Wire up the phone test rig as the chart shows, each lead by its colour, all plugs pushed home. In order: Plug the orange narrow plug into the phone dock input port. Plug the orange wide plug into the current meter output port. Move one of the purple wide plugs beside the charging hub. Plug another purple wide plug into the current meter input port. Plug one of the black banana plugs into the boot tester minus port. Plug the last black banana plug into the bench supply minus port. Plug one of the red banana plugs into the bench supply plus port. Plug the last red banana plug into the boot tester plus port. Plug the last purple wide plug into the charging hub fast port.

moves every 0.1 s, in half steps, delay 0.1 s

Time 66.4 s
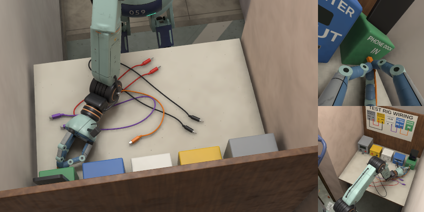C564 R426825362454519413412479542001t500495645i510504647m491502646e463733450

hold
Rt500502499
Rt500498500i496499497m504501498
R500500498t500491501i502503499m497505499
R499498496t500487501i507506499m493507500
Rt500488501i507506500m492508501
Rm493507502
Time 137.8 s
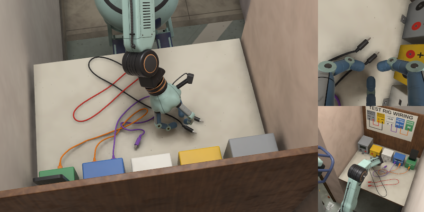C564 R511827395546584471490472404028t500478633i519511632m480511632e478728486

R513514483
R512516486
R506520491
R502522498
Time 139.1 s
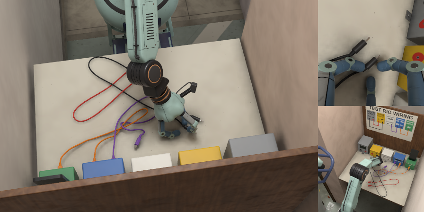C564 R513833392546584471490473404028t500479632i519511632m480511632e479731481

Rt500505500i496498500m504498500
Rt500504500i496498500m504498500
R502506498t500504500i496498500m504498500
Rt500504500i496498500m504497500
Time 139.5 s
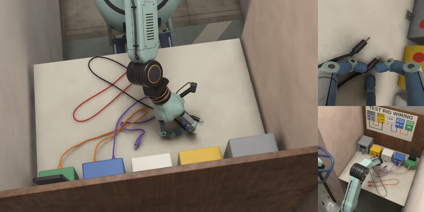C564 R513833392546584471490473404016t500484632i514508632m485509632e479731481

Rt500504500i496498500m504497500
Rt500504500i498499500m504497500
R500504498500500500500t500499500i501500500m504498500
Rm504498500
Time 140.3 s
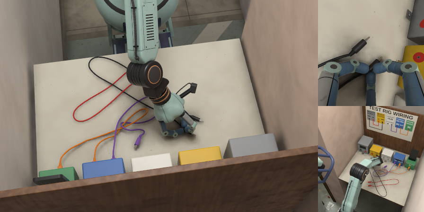C564 R513833392546584471490473404008t500487632i511506631m491505632e479731481

hold
R500506500
hold
hold
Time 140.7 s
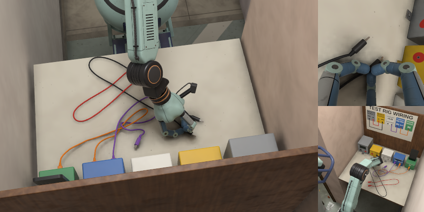C564 R513833392546584471490473404004t500489632i508504629m491506632e479731481

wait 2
R502504500
R502496500
R500488500
R500478500i500500501m503498498
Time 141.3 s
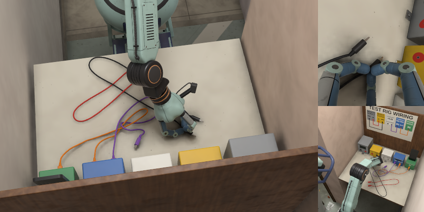C564 R513832392546584471490473404004t500489632i508504630m491506632e479731482

R500470500t500502499
R500464500
R500466500
R500478500
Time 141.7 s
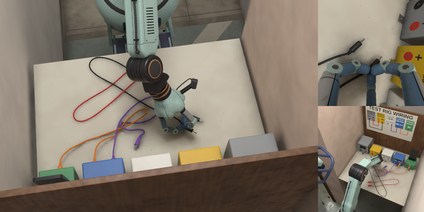C564 R513825392546584471490473404004t500489632i508504630m491506632e479729485

hold
hold
R499500496496510503500
R501500492494518503500t500504497i497499499m506496496
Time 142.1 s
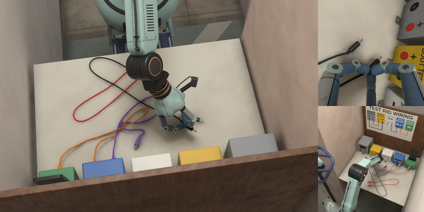C564 R513825391545584469487472405004t500489632i508504630m491506632e479728486

R501500492492522503500t500505497i495498498m507495495
R501502492492524503500t500506496m508495494
R501500492493524505500i497498498
R501500492493522505500i497498498
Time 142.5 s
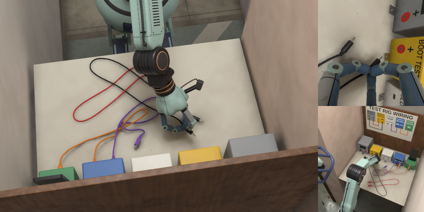C564 R513825390538583459474467409002t500490632i505503629m492506633e480727488

R501500492493522505500m508494494
R499502492495524505500
R501500492494524503500
R501500492492522503500
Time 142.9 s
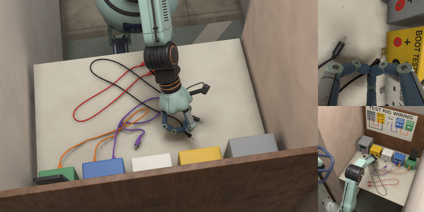C564 R512825387525582449459462417001t500490632i505503629m492506633e482725490

R501502492493522505500
R500502490493522505500
R500500490492522503500
R501500492492524503500
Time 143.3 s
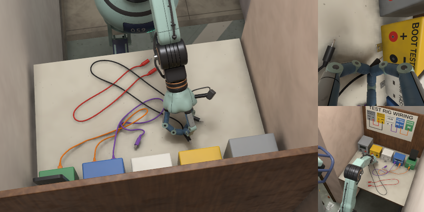C564 R512825385514580441448456427001t500490632i505503629m492506633e484726491

R501500492494524503500
R500500490494524503500
R498500488492524503500
R500500490493524505500
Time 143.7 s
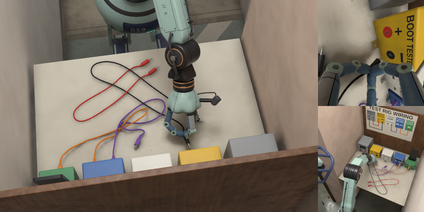C564 R512825383501577437437451439001t500490632i505503629m492506633e486727489

R500500490493524505500
R500500490492522503500
R499500494494514503500
hold
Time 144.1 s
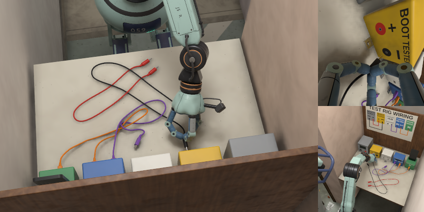C564 R511825381489574434431447452001t500490632i505503629m492506633e489728488

hold
R500500500
R500500498
R501500494502502500500
R502500489
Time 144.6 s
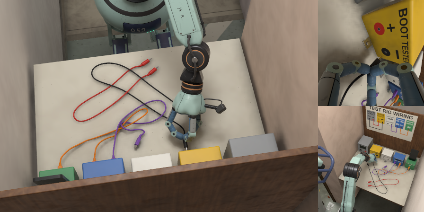C564 R512825381489574434431446452001t500490632i505503629m492506633e489728487

R502502487502504500500
R502500487502504500500
R502500489
R503498491
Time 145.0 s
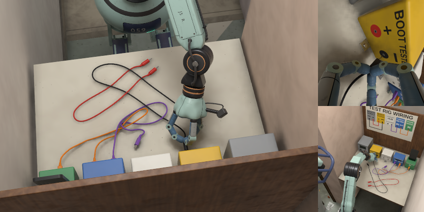C564 R512825378487575435429447453001t500490632i505503629m492506633e490730485

R501500494
R501500494
R501500494
R501500494
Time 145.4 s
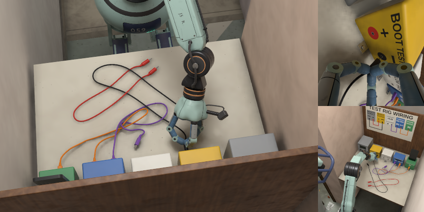C564 R512825377487575435429447453001t500490632i505503629m492506633e491731484

R501500492
R501500492t500507496i496498498m509494493
Ri495497497m510493492
Rt500508495i494497496m511492491
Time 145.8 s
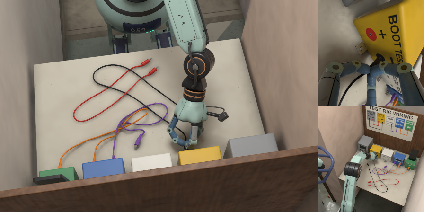C564 R512825376487575435429447453001t500490632i505503629m492506633e491731484

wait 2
R501500496t500513491i489494491m516489485
Rt500516488i485491486m520487480
R503500493
R502498489i485491486m521486479
R502498486
R503500483t500516487
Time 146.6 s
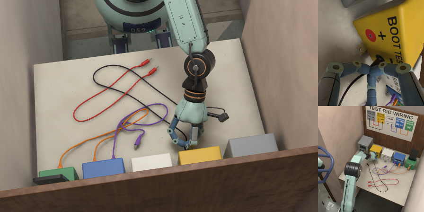C564 R513825375487575435429447453001t500490632i504502629m492506633e491732483

R503500483
R503500485
R503500483
R502500479
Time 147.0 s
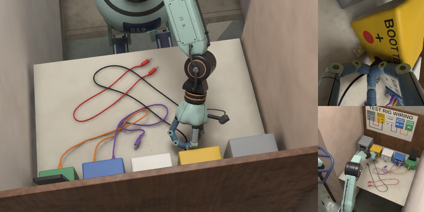C564 R513825374487575435429447453000t500490632i503502629m491506633e491733482

hold
hold
R502500489
R502500498
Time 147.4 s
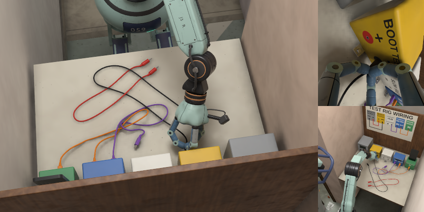C564 R513825374487575436429447453000t500489632i503502628m491505633e491733482

R501500504
R499500508
Rt500517487
Ri485491486
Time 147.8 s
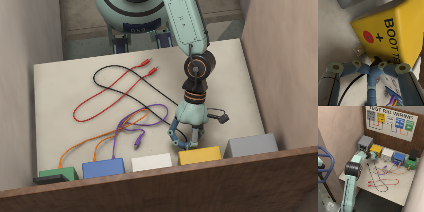C564 R513825374488575435429447453000t500490632i504502629m492507633e491732483

Rt500517487
Ri485491485m521485478
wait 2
Rt500513489i488493488m517487482
R500500500t500501496i500499497m505494492
Rt500490500i512506502m492502498
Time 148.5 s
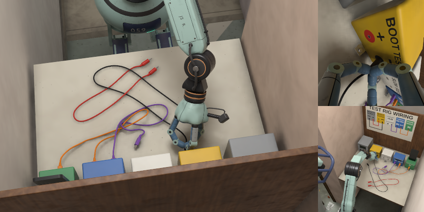C564 R513825375487575435429447453000t500491633i504503630m492507633e491732483

R500498502t500487500i515508503m489504499
R501494508t500487501m489505501
R502492510t500494501
R502486514t500499500i504503501m497501501
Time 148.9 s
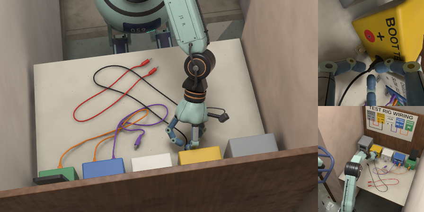C564 R513825375487575435429447453023t500479632i516509632m484510632e491732483

R502480522
R504472532i501500500
R504468536
R503478526
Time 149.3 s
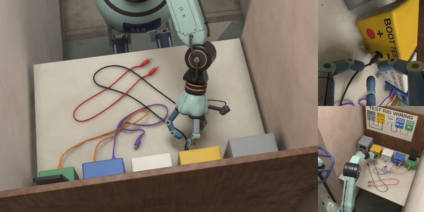C564 R513819381488575435429447453029t500478632i520511632m481511633e489727490

R502492510
Ri499500500
hold
hold
